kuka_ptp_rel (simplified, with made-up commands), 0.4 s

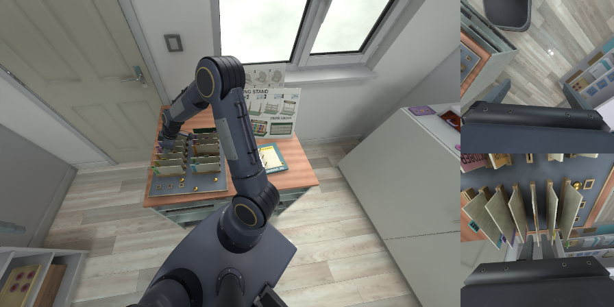R joints -4 39 -7 97 8 29 -59, 553 -150 139, 28 32 -91, -75 66 0, 16. L joints 3 19 -9 82 -17 75 -8, 471 358 301, 0 0 -100, 0 100 0, 110. Torso joints 574. Base. Head -46 56. Camera 23 -51 756, 39 -40 -83, -72 -69 0

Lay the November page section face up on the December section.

R: PTP_REL {A1 0.65, A2 0.71, A3 0.36, A4 0.19, A5 0.10, A6 -0.91, A7 -0.50}
